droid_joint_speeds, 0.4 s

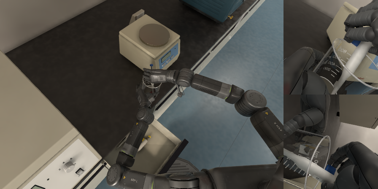R joints 87 -10 -89 55 75 -26 -58, 604 261 351, 80 24 -55, -31 95 -3, 38, tips 13 20 124, 20 74 125, 4 73 125, -12 67 122, -28 85 110. L joints 13 41 -21 109 0 -38 122, 568 261 259, 70 -61 -36, -66 -75 0, 96, tips 16 12 123, 21 -105 125, 5 -101 126, -12 -97 122, -28 -97 106. Torso joints 301. Camera 43 405 1114, 48 -9 -87, -6 -100 8

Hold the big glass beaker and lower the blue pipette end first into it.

[0.00, 0.00, 0.00, 0.00, 0.00, 0.00, -0.01, 0.60, -0.013, -0.111, 0.043, 0.000, 0.074, 0.023, -0.003, 0.045, 0.015, 0.000, 0.003, 0.000, 0.000, 0.002, 0.000, 0.00, 0.00, 0.00, 0.00, 0.00, 0.00, 0.00, 0.12, 0.000, 0.000, 0.000, 0.000, 0.000, 0.000, 0.000, 0.000, 0.000, 0.000, 0.000, 0.000, 0.000, 0.000, 0.000, 0.000]
